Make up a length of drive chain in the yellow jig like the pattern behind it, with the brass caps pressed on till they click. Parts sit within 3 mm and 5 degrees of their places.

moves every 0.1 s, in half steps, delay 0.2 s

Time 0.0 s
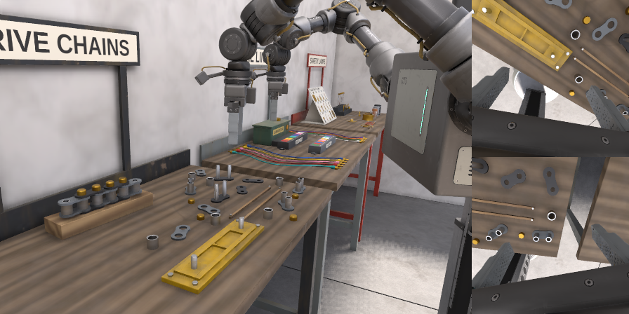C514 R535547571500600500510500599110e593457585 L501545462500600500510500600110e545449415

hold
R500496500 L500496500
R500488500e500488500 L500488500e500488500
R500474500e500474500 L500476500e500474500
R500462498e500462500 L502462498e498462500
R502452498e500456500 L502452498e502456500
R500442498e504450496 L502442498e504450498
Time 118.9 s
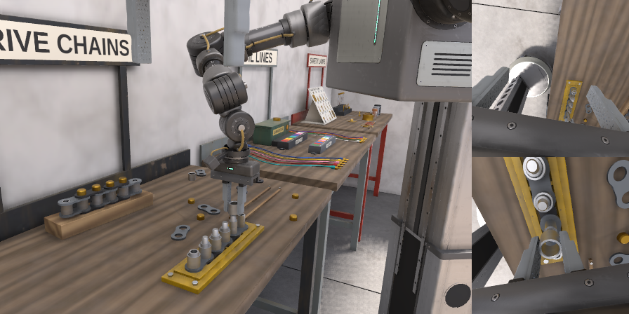C514 R502590455500600500411500546026e481495506 L488501338501600500417500555110e542416313

R500512500
R500512500
R500512500
R500512500
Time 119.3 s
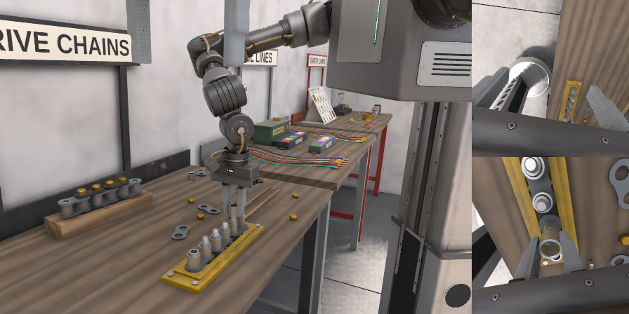C514 R501592456500600500411500546026e481497506 L488501338501600500417500555110e542417313

R500512500
R500510500
R500510500
R500510500
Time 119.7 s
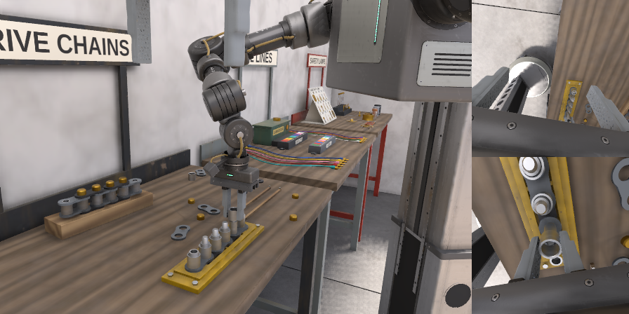C514 R502595456500600500411500546026e482498506 L488501338501600500417500555110e542417313

R500512500
R500512500
R500512500
R502512500
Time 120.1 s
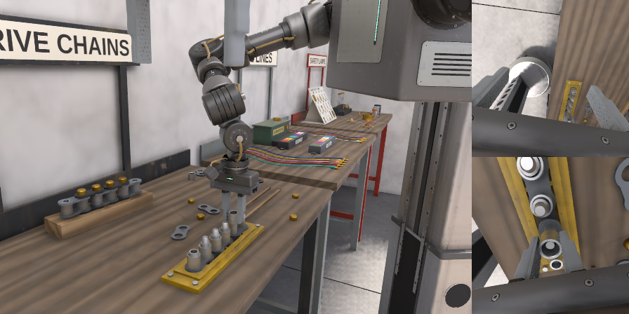C514 R501597456500600500411500546026e483500506 L488501338501600500417500555110e542416313

R502512500
R500512500
R500510500
R500510502
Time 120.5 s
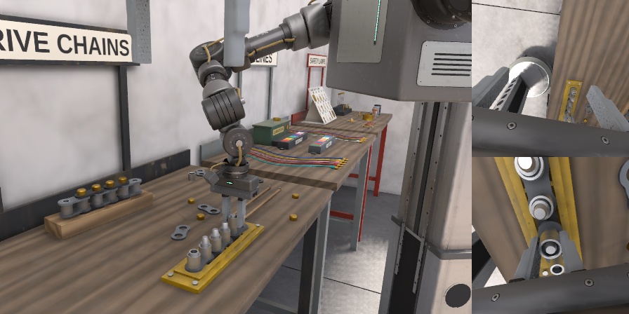C514 R502599455500600500411500546026e483502506 L488501338501600500417500555110e542416313

R500512500
R500512500
R502512500
R500508500
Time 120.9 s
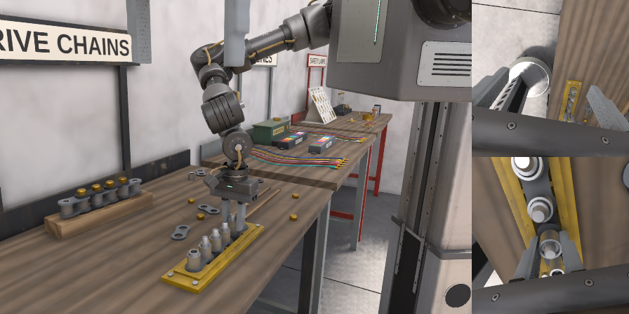C514 R501602455500600500411500546026e484504506 L488501338501600500417500555110e542416313

R500504500
hold
hold
R500500500500500500513
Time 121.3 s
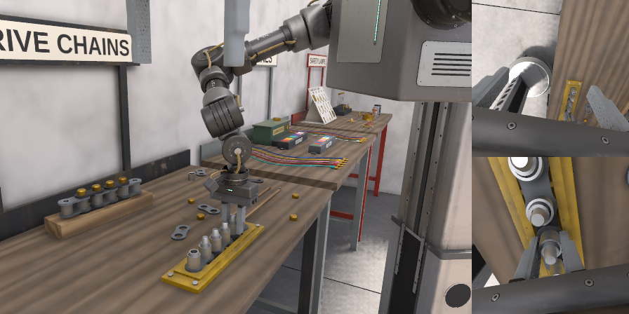C514 R502603455500600500411500546026e484504506 L488501338501600500417500555110e542416313

hold
hold
hold
hold
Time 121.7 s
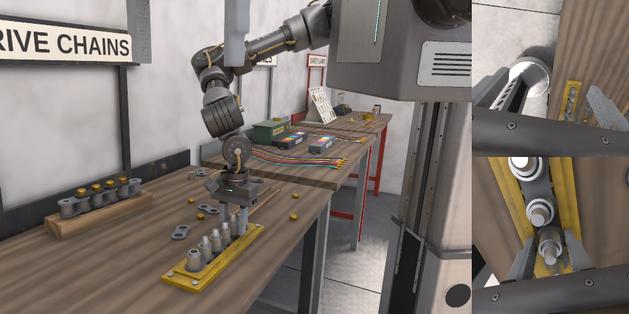C514 R502603455500600500411500546039e484505506 L488501338501600500417500555110e542416313

hold
R500484502
R500466502
R498444504e484456502
R498436512
R490442532
R481464556
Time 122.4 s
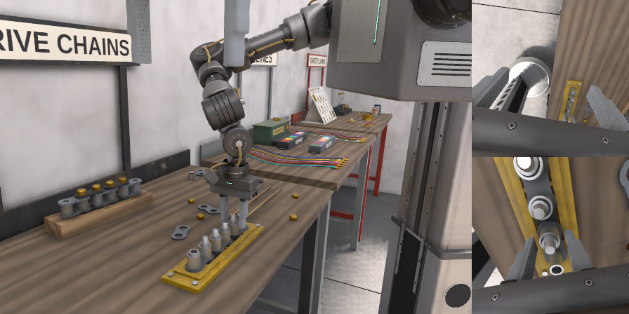C514 R501595456500600500411500546039e482497507 L488501338501600500417500555110e542416313

R473486582
R467502600
R465510608
R465510610e521484608
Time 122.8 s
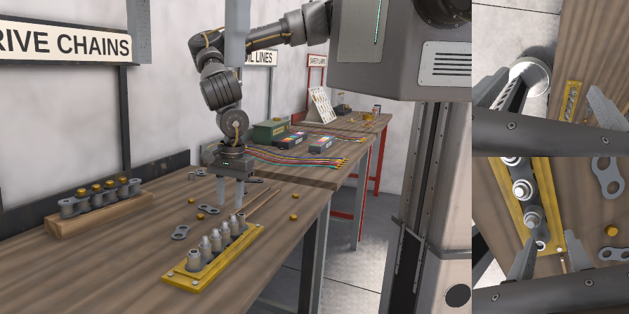C514 R497589468500600500411500546039e481493523 L488501338501600501417500555110e542416313

R467510608e527484602
R465510608e531480598
R465510608
R463510610
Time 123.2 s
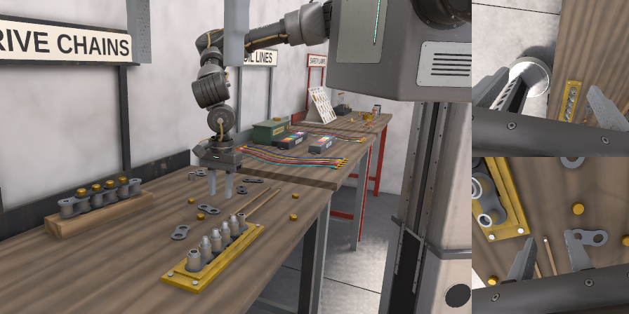C514 R490591490500600500411500546039e486490544 L488501338501600500417500555110e542417313

R465510608
R465512610
R465512610
R465510608e537484554
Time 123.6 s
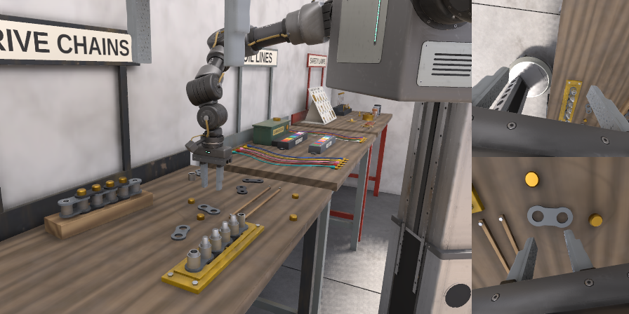C514 R483593512500600500411500546039e495487561 L488501338501600500417500555110e542417313

R463508608
R463508606
R465510608
R465510610
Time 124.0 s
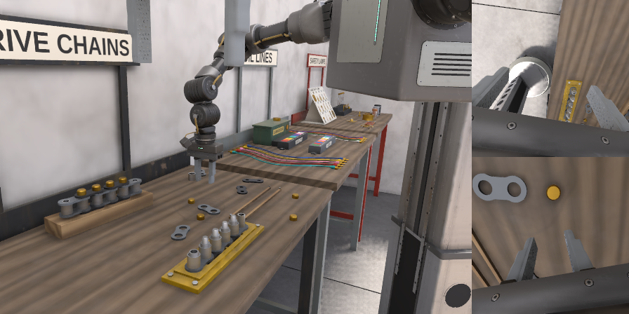C514 R475595533500600500411500546039e503484571 L488501338501600500417500555110e542417313

R465510608
R465510606e510498510
R469510600
R469508590
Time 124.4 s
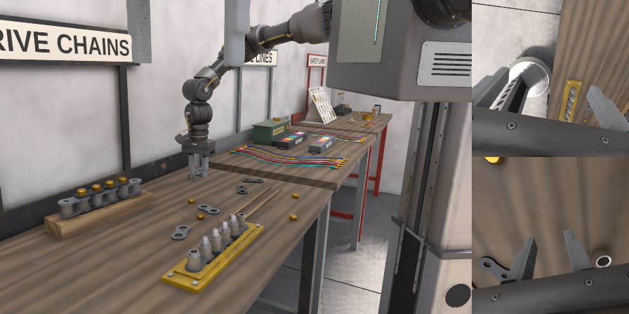C514 R468598555500600500411500546039e507484576 L488501338501600500417500555110e542416313

R475506572
R481504558
R487504540
R492502526
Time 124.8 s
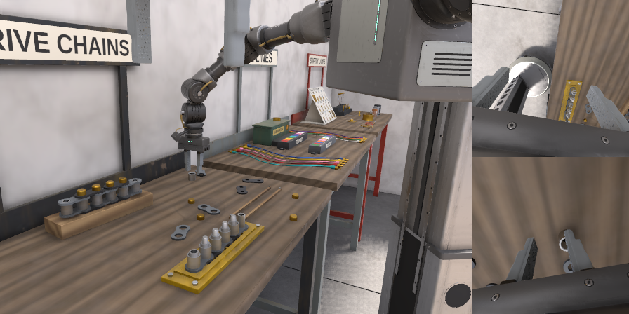C514 R463599572500600500411500546039e507486575 L488501338501600500417500555110e542416313

R494500512
R498500504
hold
hold
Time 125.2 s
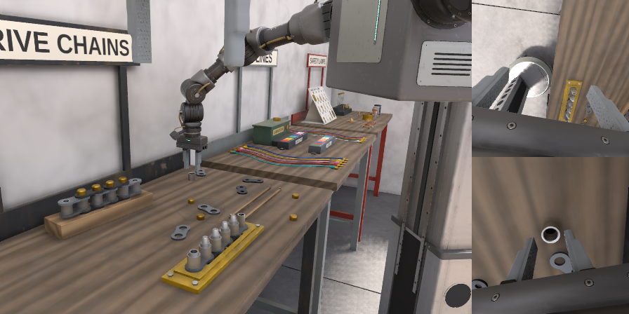C514 R461600577500600500411500546039e506487575 L488501338501600500417500555110e542416313

hold
R500514500
R500528500
R500538500
R500536500
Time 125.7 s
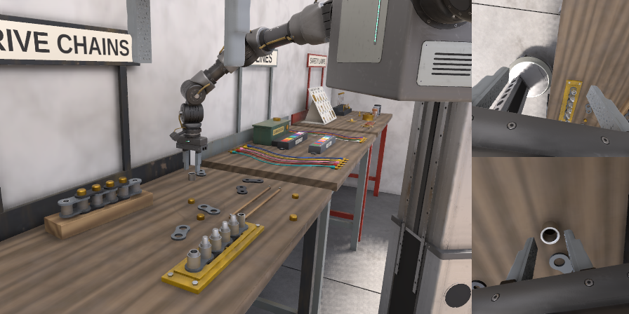C514 R461602577500600500411500546039e506489574 L488501338501600500417500555110e542416313

R500530500
R500522500
hold
hold
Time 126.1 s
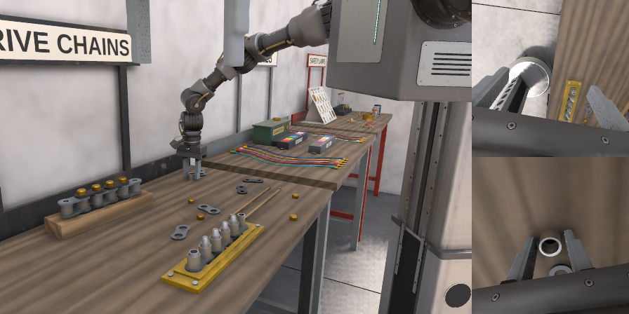C514 R461609577500600500411500546039e505494571 L488501338501600500417500555110e542416313

hold
R500500500500500500461
hold
hold
hold
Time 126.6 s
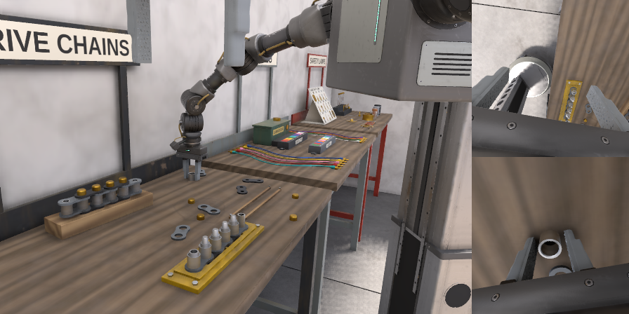C514 R461609577500600500411500546034e505495570 L488501338501600500417500555110e542416313

hold
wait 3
R500484500
R502468496
R506460484
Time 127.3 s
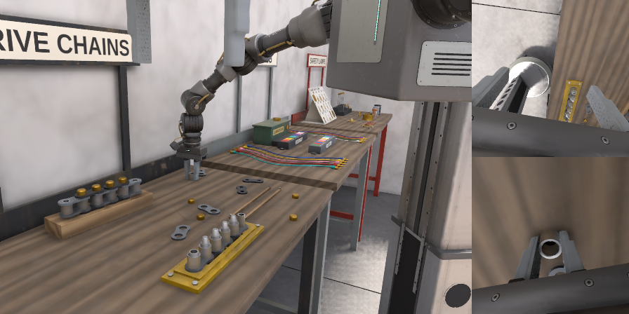C514 R461608577500600500411500546026e505494571 L488501338501600500417500555110e542416313

R516462468e508460522
R525472442
R533482420
R539488403
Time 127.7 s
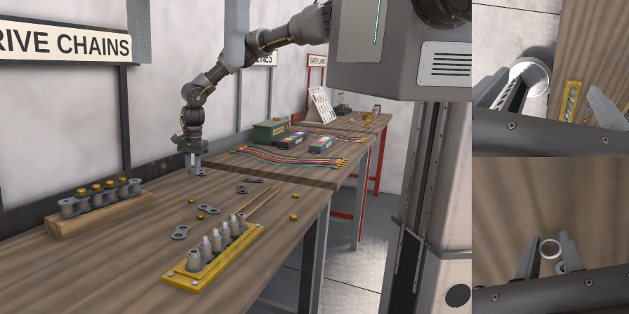C514 R464601571500600500411500546026e507487575 L488501338501600500417500555110e542417313

R541488397
R543488395e490494492
R543490395e482496484
R543490395
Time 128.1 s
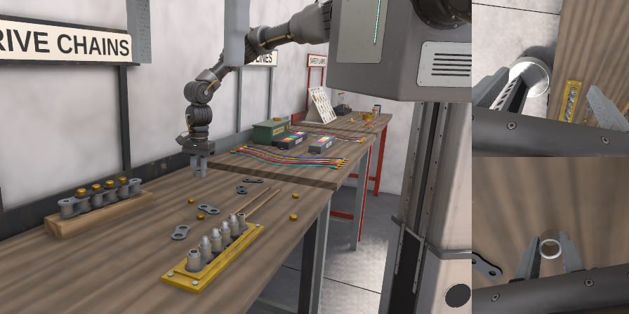C514 R472599551500600500411500546026e507485576 L488501338501600500417500555110e542417313

R543490395
R543488395
R543490397
R543490397e461512447
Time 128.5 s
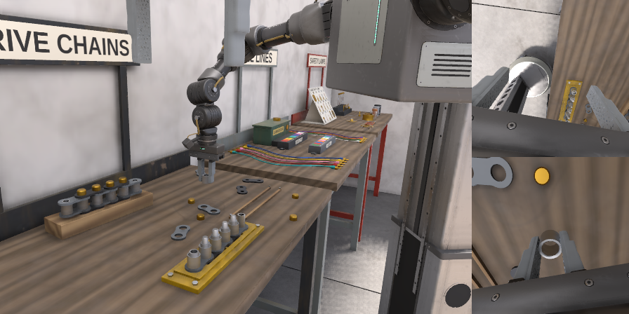C514 R480597530500600500411500546026e502486570 L488501338501600500417500555110e542417313

R543488395e457512437
R541488397e457514431
R543490397e457518421
R543490397e457518413
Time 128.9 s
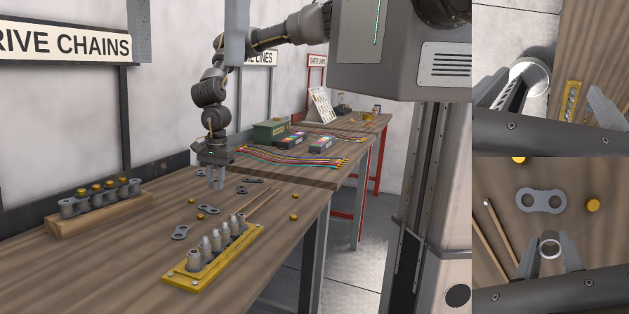C514 R489594509500600500411500546026e494489558 L488501338501600500417500555110e542416313

R543488397e459516405
R541488397e463516398
R543490397e467516392
R539492405
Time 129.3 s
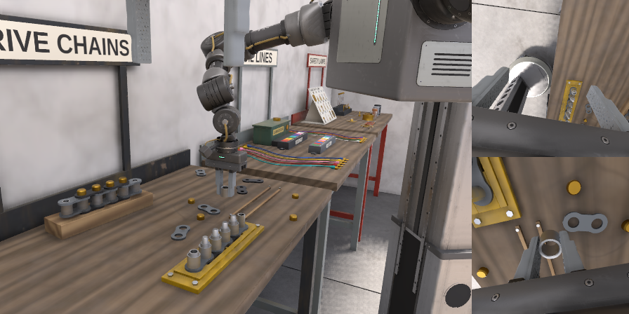C514 R497592488500600500411500546026e486493540 L488501338501600500417500555110e542416313

R535492414
R529498430
R523504446
R514510466
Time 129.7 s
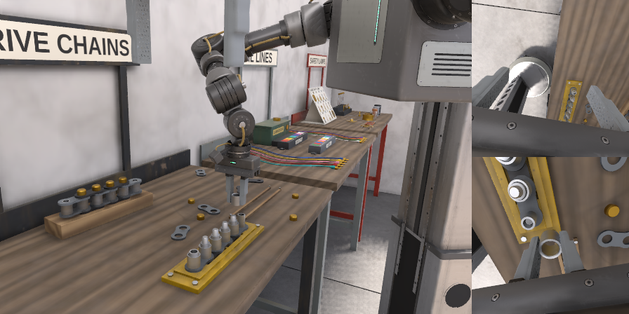C514 R505591470500600500411500546026e482496520 L488501338501600500417500555110e542416313

R508512482
R504510494
hold
hold
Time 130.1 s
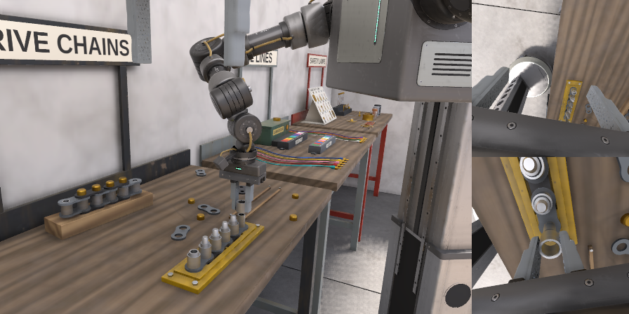C514 R507593465500600500411500546026e482499515 L488501338501600500417500555110e542416313

hold
R500502500
R500506500
R500510500
R500510500
R500510500
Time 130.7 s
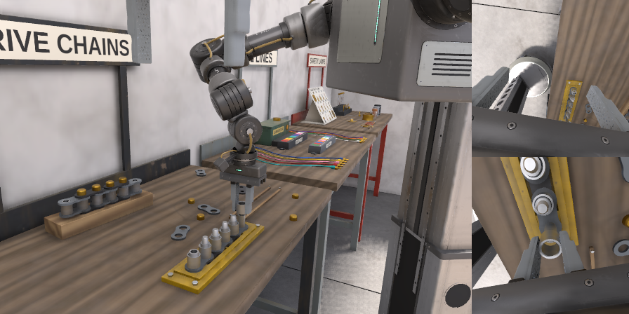C514 R507594465500600500411500546026e483499515 L488501338501600500417500555110e542417313

R500510500
R500510502
R500510502
R500510500
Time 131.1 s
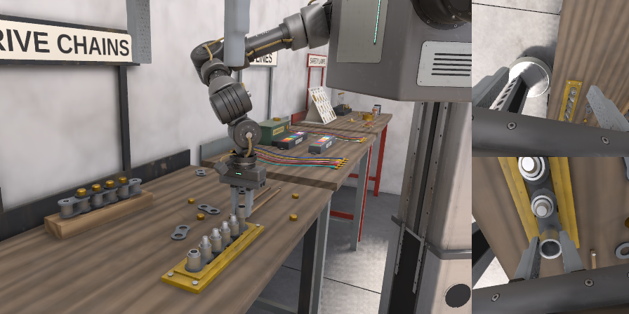C514 R507596465500600500411500546026e483501515 L488501338501600500417500555110e542417313

R500510500
R500510500
R500510500
R500510500
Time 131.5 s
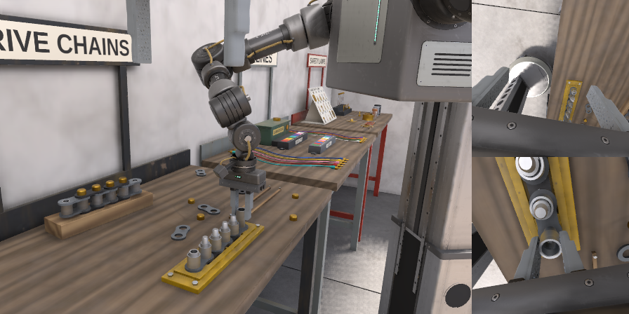C514 R507598465500600500411500546026e484503515 L488501338501600500417500555110e542417313

R500510500
R500510500
R500510500
R500510500
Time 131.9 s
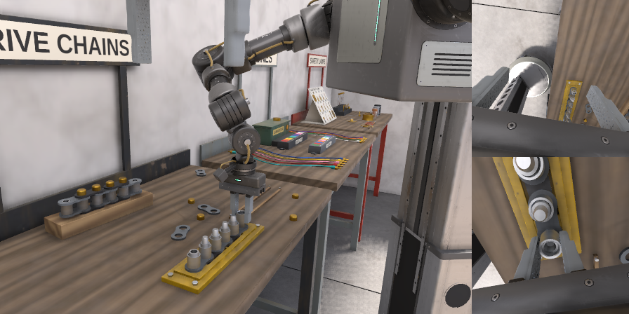C514 R507601465500600500411500546026e484504515 L488501338501600500417500555110e542417313

R500510500
R502508500e500500498
hold
R500502500
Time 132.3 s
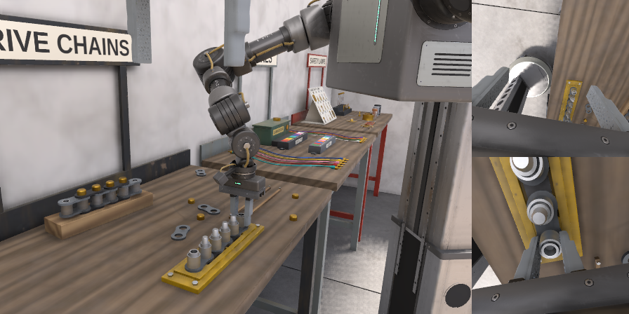C514 R507603465500600500411500546026e485505515 L488501338501600500417500555110e542416313

hold
hold
R500500500500500500513
hold
